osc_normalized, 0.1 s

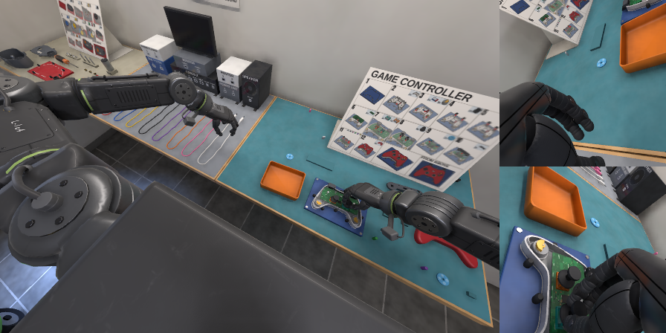R 419 -158 51, 3 1 -100, 50 86 2, 7, tips 13 27 104, 20 47 106, 5 46 105, -8 35 50, -18 34 46. L 430 303 123, 0 0 -100, -64 77 0, 25, tips 12 -20 105, 20 -58 105, 5 -58 105, -8 -34 55, -18 -33 50. Base. Head 29 59. Camera 112 34 565, 45 25 -85, 48 -88 0

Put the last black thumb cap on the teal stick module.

[-0.002, 0.001, -0.013, 0.000, 0.000, 0.000, 1.00, 0.000, 0.000, 0.000, 0.000, 0.000, 0.000, 0.000, 0.000, 0.000, 0.000, 0.000, 0.000, 0.000, 0.000, 0.000, 0.000, 0.000, 0.000, 0.000, 0.000, 0.000, 0.37, 0.000, 0.000, 0.000, 0.000, 0.000, 0.000, 0.000, 0.000, 0.000, 0.000, 0.000, 0.000, 0.000, 0.000, 0.000, 0.000, 0.000, 0.000, 0.000, 0.000]
